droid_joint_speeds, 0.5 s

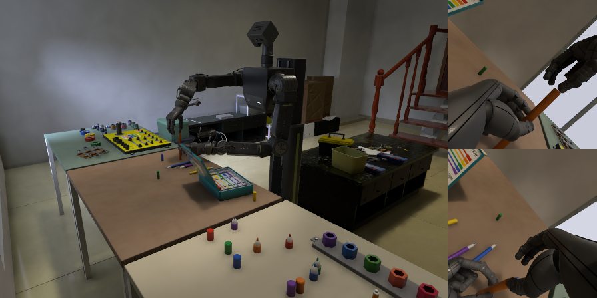R joints 87 6 -91 73 62 -62 49, 597 93 152, -3 -1 -100, 90 43 -3, 27, tips 12 19 104, 20 59 106, 5 58 105, -9 34 55, -18 33 50. L joints 0 2 -13 97 -26 -6 116, 575 87 77, 68 -73 0, -73 -68 -5, 7, tips 13 -30 104, 20 -50 105, 5 -49 105, -8 -36 47, -18 -35 43. Torso joints 659. Base. Camera 953 1448 517, -39 -87 -31, -91 41 0

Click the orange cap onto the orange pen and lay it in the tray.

[0.10, 0.00, 0.07, 0.02, 0.08, -0.10, -0.04, 0.69, 0.001, 0.003, 0.001, 0.000, 0.000, 0.000, 0.000, 0.000, 0.000, 0.000, 0.000, 0.000, 0.000, 0.000, 0.000, -0.01, 0.00, 0.00, 0.01, 0.00, 0.00, 0.00, 1.00, 0.000, 0.000, 0.000, 0.000, 0.000, 0.000, 0.000, 0.000, 0.000, 0.000, 0.000, 0.000, 0.000, 0.000, 0.000, 0.000, 0.000, 0.000, 0.000]
